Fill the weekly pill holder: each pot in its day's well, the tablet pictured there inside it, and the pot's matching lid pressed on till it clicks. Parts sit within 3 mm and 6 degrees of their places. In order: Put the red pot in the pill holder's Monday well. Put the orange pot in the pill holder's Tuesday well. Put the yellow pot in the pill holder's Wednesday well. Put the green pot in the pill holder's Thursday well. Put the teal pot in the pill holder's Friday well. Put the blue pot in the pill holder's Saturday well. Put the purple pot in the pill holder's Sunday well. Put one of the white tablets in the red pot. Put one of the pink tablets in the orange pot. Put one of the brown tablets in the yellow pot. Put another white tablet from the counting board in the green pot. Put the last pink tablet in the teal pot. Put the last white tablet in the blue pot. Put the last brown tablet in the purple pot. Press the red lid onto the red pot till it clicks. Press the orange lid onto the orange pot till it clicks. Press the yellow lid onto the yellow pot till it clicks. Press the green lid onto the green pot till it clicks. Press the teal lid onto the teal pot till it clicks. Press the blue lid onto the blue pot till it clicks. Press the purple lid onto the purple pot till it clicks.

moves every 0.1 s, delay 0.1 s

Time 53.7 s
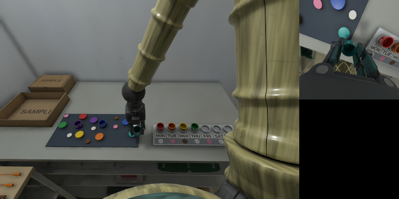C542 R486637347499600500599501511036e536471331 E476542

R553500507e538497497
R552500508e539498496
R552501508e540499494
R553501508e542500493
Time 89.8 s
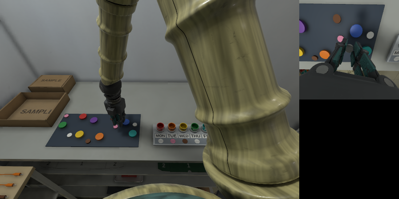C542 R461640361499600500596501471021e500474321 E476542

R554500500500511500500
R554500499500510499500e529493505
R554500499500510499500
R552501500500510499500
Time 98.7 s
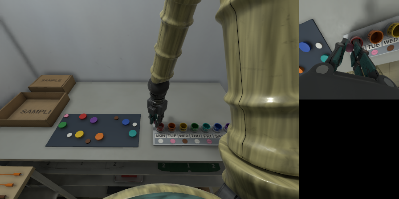C542 R510640362499600500581501442022e525468325 E476542

R542502498
R532504499
R523506500
R512508500
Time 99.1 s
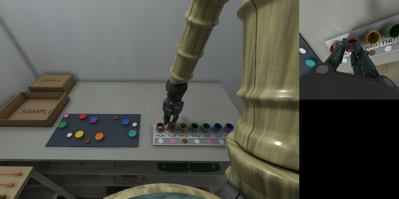C542 R526641361499600500581501442022e538468327 E476542

R504509500
R500506500
hold
hold
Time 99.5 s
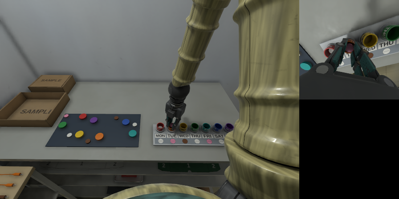C542 R528644361500600500581500442022e538470330 E476542

hold
hold
R499500500500500500515
hold
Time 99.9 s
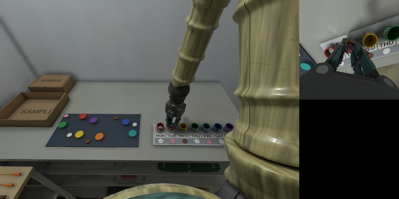C542 R528644361500600500581500442022e538470330 E476542

hold
hold
R500497500
R500492500
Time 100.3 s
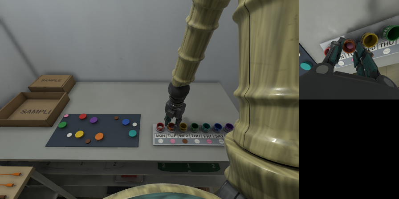C542 R528644361500600500581500442037e538470330 E476542

R500490500
R500491499
R499494499
hold
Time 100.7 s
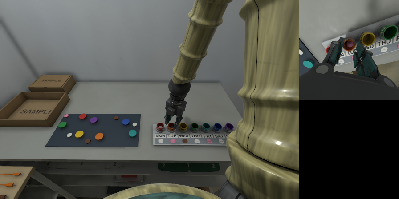C542 R528640361500600500581500442037e539467327 E476542

hold
R500500500
hold
R500500500
hold
R499501503
R496503510
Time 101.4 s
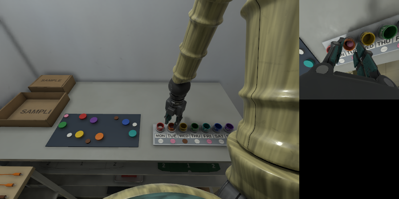C542 R528640361500600500581500442037e539467326 E476542

R495506515e501508512
R494509517
R496512513
R499516506
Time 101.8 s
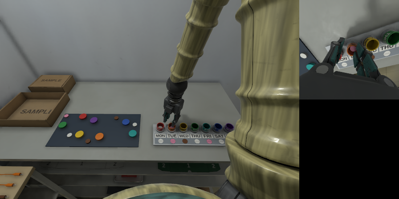C542 R526642367500600500581500442037e539470331 E476542

R501516500
R501512500
R500506500
hold
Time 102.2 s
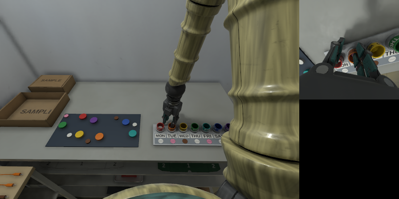C542 R526649368500600500581500442037e537475337 E476542

R498500500
R497500501
R497500501
hold
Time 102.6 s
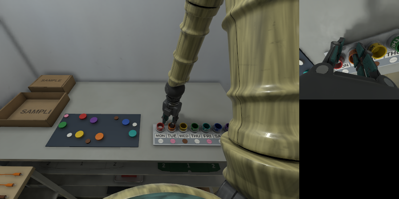C542 R526649369500600500581500442037e536475337 E476542

hold
hold
hold
Re510501502
Re516502503
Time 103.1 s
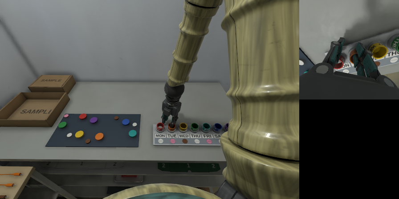C542 R525649369500600500581500442037e536475337 E476542

Re516502503
Re515502504
R500501500e516502504
Re517503503
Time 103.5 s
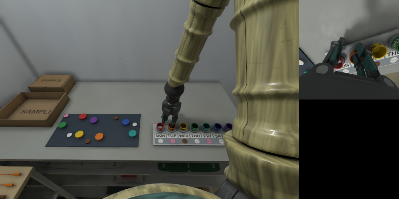C542 R525649369500600500581500442037e543476339 E476542

Re519503503
Re520504504
Re522504505
Re524506505
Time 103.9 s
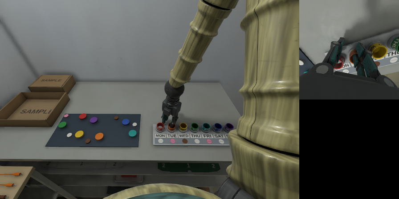C542 R525649369500600500581500442037e551477340 E476542

R500497500e526504502
R500488500e525497493
R498477499e524490484
R494467497e526486476
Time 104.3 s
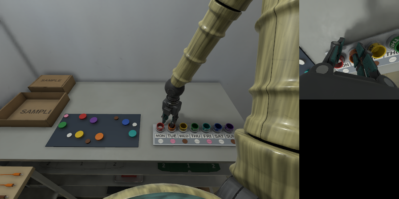C542 R525647369499600500581500442037e562478340 E476542

R487467496500501500500e517486477
R476479494e496490488
R463492492e475494498
R453498489500501500500e461497503
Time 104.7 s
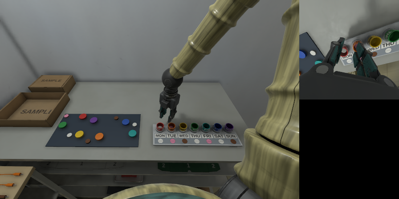C542 R519635367499600501581501441037e567472332 E476542

R448499487500502500500e456498503
R447499486e456499503
R447500487500501500500e457501501
R447500487500501501500
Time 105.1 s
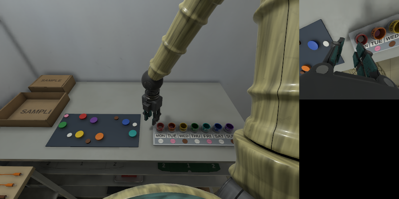C542 R498634362500600501580500439037e548471332 E476542

R447500487500502501500
R447500487
R446500487499501501500e464506500
R446500488499502501500e467507500
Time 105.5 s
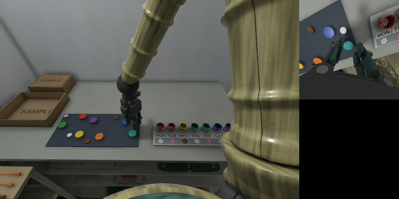C542 R475634356501600501578500438037e528471330 E476542

R447500488500502501500e466507497
R447500487e465507495
R447499486500501501500e465508495
R447500487e466509495
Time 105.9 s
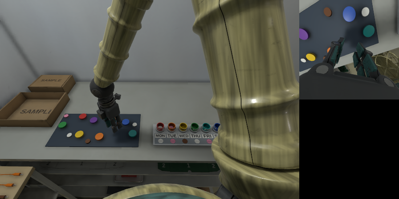C542 R452634350500600500577500436037e512474328 E476542

R449500488500502501500e468510494
R454500489e474511498
R460503490e478512501
R469510493500501501500e477514502
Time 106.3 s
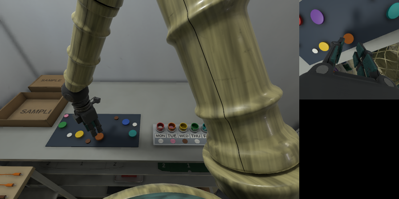C542 R430634344500600500575500434037e498478326 E476542

R478519495e476515502
R487524498e478516503
R495525499e481515504
R499519500e487511503
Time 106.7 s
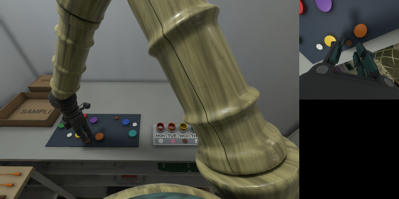C542 R420642341500600500575500434037e488485327 E476542

R500511500e493507502
R500504500500501500500e497503500
Re499500500
hold
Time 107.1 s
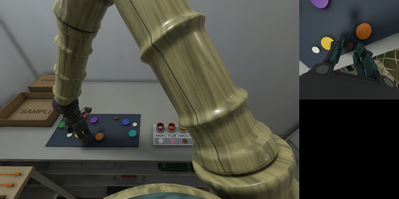C542 R419647341500600500574500433037e484488328 E476542

hold
hold
R500507499
R500514499
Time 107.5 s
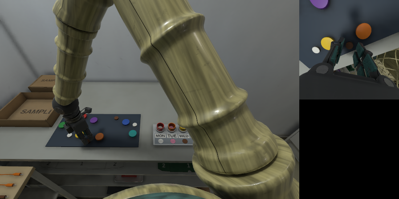C542 R419648341500600500574500433037e484488328 E476542

R500515499
R500511500
R501505500
hold
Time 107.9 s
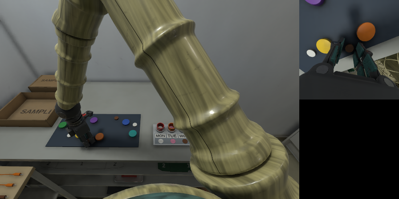C542 R419654341500600500574500433037e480492328 E476542

hold
R499500500500500500481
hold
hold
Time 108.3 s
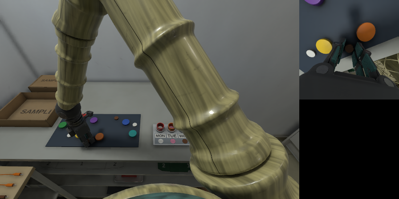C542 R419654341500600500574500433022e480492329 E476542

hold
R501498500
R501490500500500500496
R503480500e515488498
R511471501e525481498
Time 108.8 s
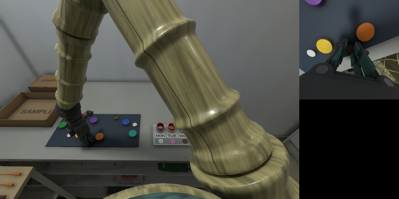C542 R419652341500600500574500433021e481491328 E476542

R523468502e533477498
R537477505e536478500
R548490507e534484503
R552498508e532487505
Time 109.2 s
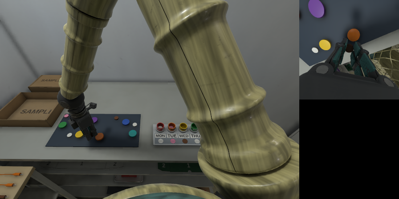C542 R429640343499600500574501433021e494481327 E476542

R553500508e531489504
R553500507e531490503
R553500508e532490503
R553500508e532491503
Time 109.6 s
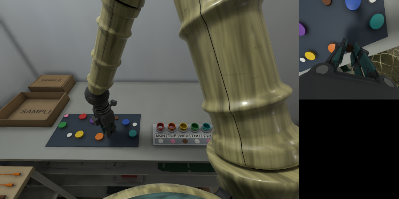C542 R452639346499600500574501433021e509476329 E476542

R553500508e532492502
R553500508e532492502
R553500507e533493501
R553500508e534494500
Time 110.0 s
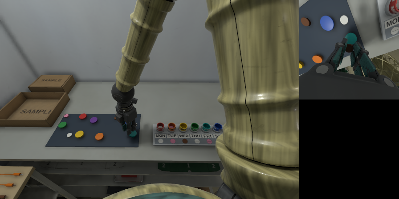C542 R476639350499600500574501433021e524472331 E476542

R553500508e535495500
R553500508e536496500
R553500508e537497499
R553500508e539498497
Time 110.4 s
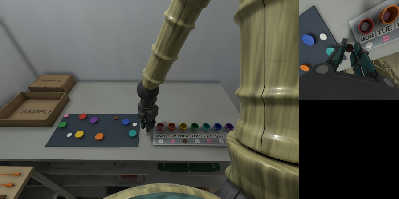C542 R499640354499600500574501433021e541471332 E476542

R553500508e540499496
R553500508e541500495
R552500508e541500494
R548500508e537501494
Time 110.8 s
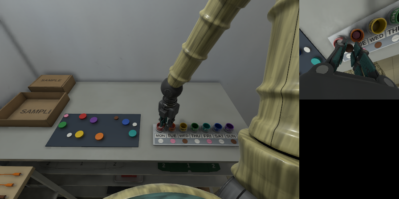C542 R522639357499600500574501433021e561470330 E476542

R542501507500500499500e531502494
R532503506e521503497
R523506505e510504501
R512508504e498504506
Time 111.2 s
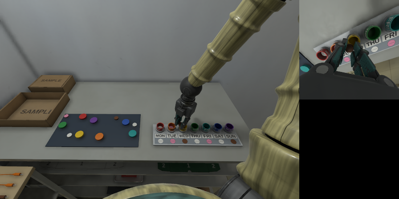C542 R540641360499600500574501433021e577472328 E476542

R503509502
hold
hold
hold
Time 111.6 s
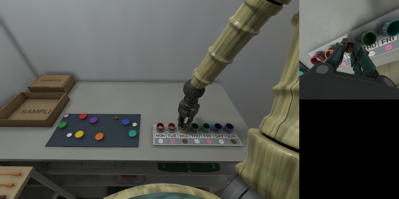C542 R544644361500600500574500433021e575473331 E476542

hold
hold
hold
R500500500500500500516
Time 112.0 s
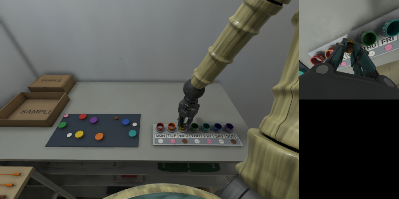C542 R544644361500600500574500433021e575473331 E476542

hold
hold
hold
R499499499
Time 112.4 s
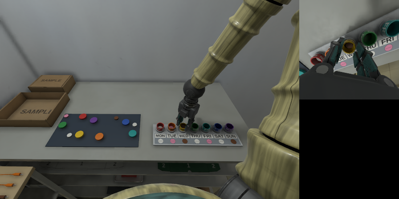C542 R544644361500600500574500433037e575473331 E476542

R499495499
R500491500
R500490500
R500492499
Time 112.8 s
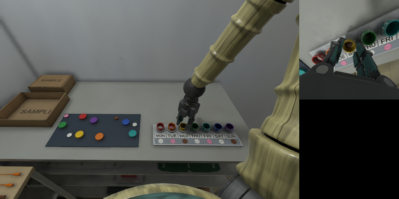C542 R544642361500600500574500433037e577473329 E476542

hold
hold
hold
hold
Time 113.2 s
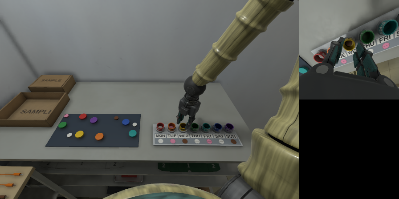C542 R544640361500600500574500433037e579472327 E476542

R498501507
R497504514
R496508517e501510514
R496511518e499512517
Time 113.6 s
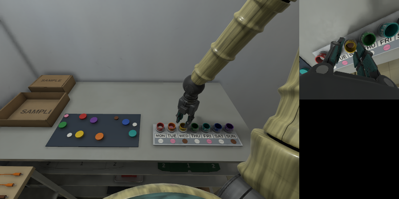C542 R543641364500600500574500433037e579473329 E476542

R498515511e492511518
R499516505e486509516
R499513501e486506512
R499509500e490504508
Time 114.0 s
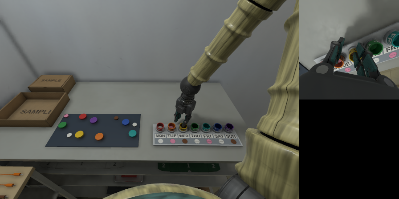C542 R542647369500600500574500433037e576478336 E476542

R500504499e495502504
Re498500501
R500501498
R500501496
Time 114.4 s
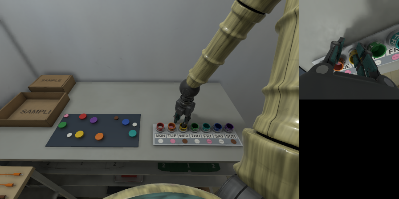C542 R542649369500600500574500433037e574479339 E476542

hold
hold
hold
R500501499
R500499498
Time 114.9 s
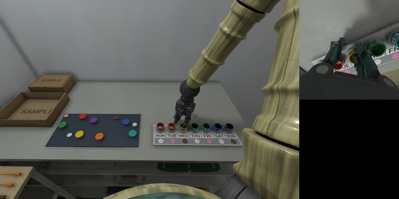C542 R542649368500600500574500433037e573479338 E476542

R500491498
R498482499e515491484
R493474498500501500500e518488478
R486472497e511488479
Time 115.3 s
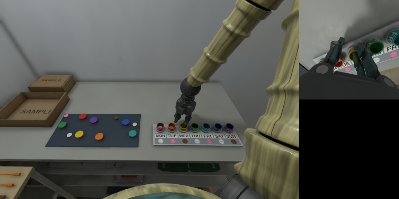C542 R542645368500600500574500433037e576477335 E476542

R472482497500502500500e489490491
R458493496500503500500e468494504
R450499496500504500500e456496509
R447500495500505500500e454498508
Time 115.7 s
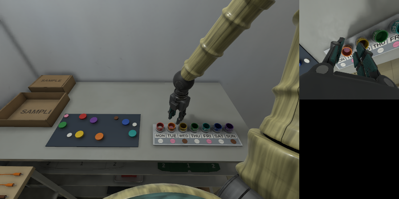C542 R530637367500600500572500431037e571472330 E476542

R447500493500505500500e454499506
R447499494500504501500e456500504
R446499495500504501500e458501503
R446500495500505501500e460503503
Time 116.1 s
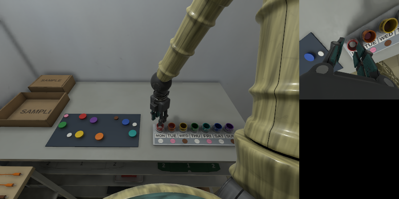C542 R507637364500600500567500426037e550471333 E476542

R446500494500505501500e461504501
R446500494500505501500e461504500
R446500494500505501500e462505499
R446499495500505501500e463506498
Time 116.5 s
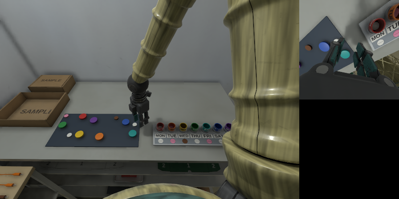C542 R484637361500600500562500421037e531472333 E476542

R446499495500505501500e464507498
R446500494500504501500e465508497
R446500494500504501500e465509496
R447500495500505500500e466509495
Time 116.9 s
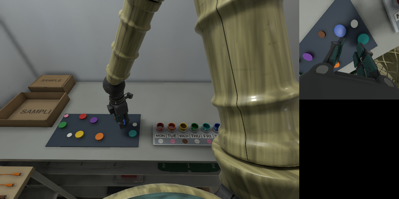C542 R460637358500600500556500417037e515475331 E476542

R447499495500505500500e466510495
R447500494500505501500e467511495
R446500494501505501500e468511494
R447500494500504501500e467513493
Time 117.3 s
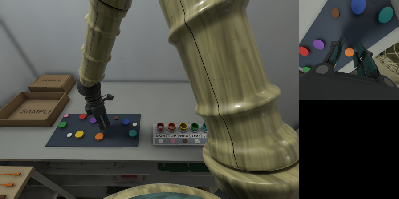C542 R437637355501600500549500413037e499479328 E476542

R447500495500504501500e468514492
R447499494500505501500e469515492
R449500494500505501500e469515492
R451500495501504501500e471515493
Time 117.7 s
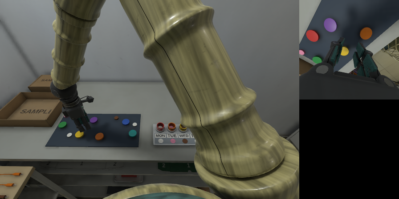C542 R414637352500600500543500410037e485486325 E476542

R458503496501503500500
R467508497500503500500e481518502
R479516497500502501500e489519511
R489522499500502501500e491518511
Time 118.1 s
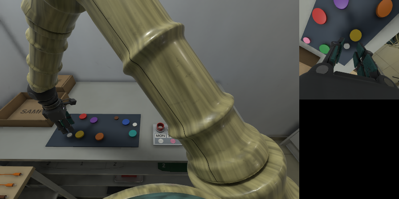C542 R395639350501600500538500407037e473493323 E476542

R496520500
R499513500
R500506500
hold
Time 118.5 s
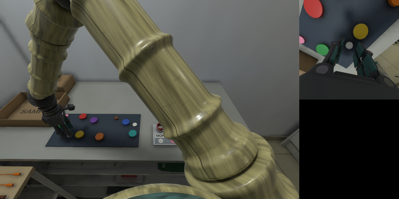C542 R392647350500600500536500407037e470499326 E476542

hold
hold
hold
R500507499
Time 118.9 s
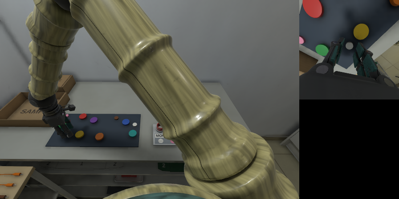C542 R392647350500600500536500407037e469500326 E476542

R500514499
R499515499e496510506
R500511500e500508508
Re501504505
